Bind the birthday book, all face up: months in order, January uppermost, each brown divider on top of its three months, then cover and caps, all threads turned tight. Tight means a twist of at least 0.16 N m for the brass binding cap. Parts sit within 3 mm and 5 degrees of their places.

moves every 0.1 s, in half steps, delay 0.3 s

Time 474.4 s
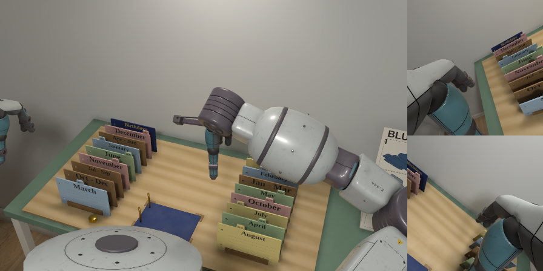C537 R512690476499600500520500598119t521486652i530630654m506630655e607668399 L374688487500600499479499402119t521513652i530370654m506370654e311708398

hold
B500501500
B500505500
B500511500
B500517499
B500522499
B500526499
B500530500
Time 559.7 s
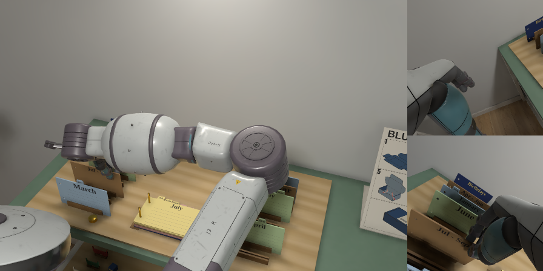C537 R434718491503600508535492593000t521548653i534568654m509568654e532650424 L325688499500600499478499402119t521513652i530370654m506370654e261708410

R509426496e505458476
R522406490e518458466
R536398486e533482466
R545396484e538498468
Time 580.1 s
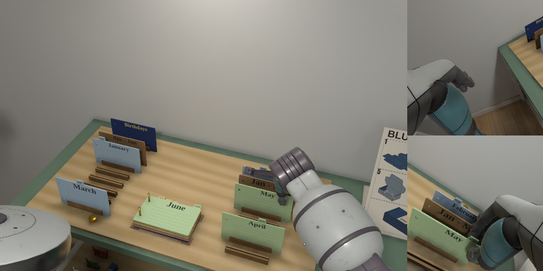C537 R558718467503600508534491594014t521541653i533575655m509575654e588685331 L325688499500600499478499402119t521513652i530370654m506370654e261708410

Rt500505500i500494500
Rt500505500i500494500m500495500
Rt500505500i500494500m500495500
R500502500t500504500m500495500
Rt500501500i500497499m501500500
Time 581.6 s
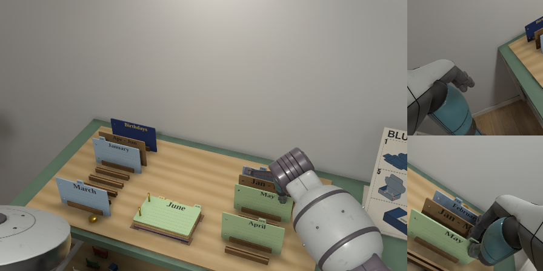C537 R558718467503600508534491594000t521548653i534566655m509567654e588685331 L325688499500600499478499402119t521513652i530370654m506370654e261708410

R483414505e496468526
R468402512
R458398514
R453400517496502500500
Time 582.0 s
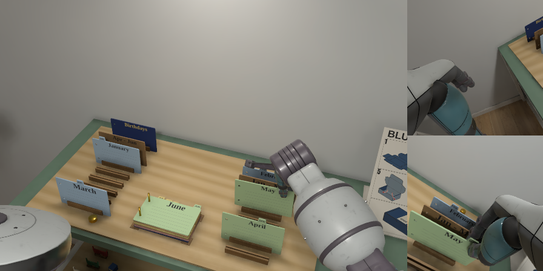C537 R558710468503600509534491594000t521548653i533566655m509567654e588684332 L325688499500600499478499402119t521513652i530370654m506370654e261708410

R446426515484502503500e486464583
R439458516470502507500e479458597
R440490513463502510500
R444506512461504511500
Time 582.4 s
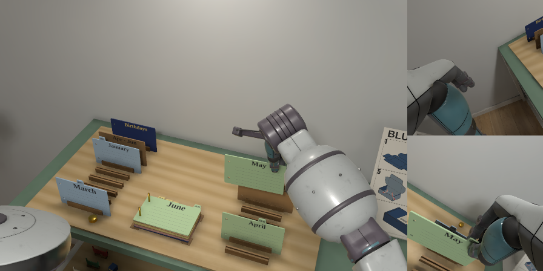C537 R549689470503600507535493593000t521548653i533566655m509567654e587676341 L325688499500600499478499402119t521513652i530370654m506370654e261708411

R445516509461504511500
R448516510460504509500
R447516508460504509500e465466575
R445516509461504511500e462464572
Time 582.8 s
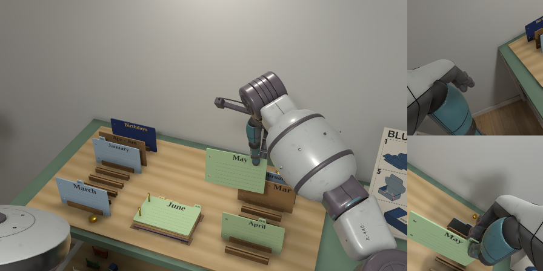C537 R536687472495598481536520591000t521548653i533566655m509567654e582668360 L325688499500600499478499402119t521513652i530370654m506370654e261708410

R445514509463502510500
R447516508463502510500
R449518507461504511500
R449518507461504511500e458494569
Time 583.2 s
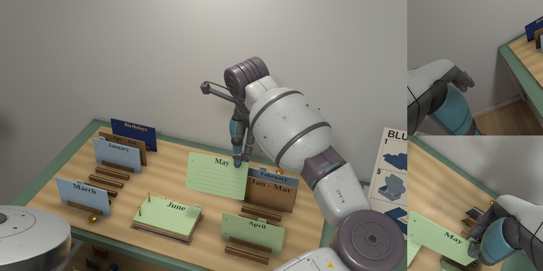C537 R524690472487588454536547580000t521548653i533566655m509567654e575662376 L325688499500600499478499402119t521513652i530370654m506370654e261708411

R447518508461502511500e455480562
R447520508461504511500e451468557
R450524507463504510500e453480556
R457532506463504510500e454486553
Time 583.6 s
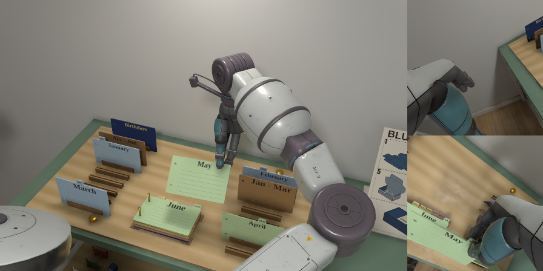C537 R513694473480570432533571563000t521548653i533566655m509567654e567660391 L325688499500600499478499402119t521513652i530370654m506370654e261708411

R464542507461504511500e450480551
R471546509461504511500e446476550
R474552510463504510500e441478550
R475554509463502510500e433476552
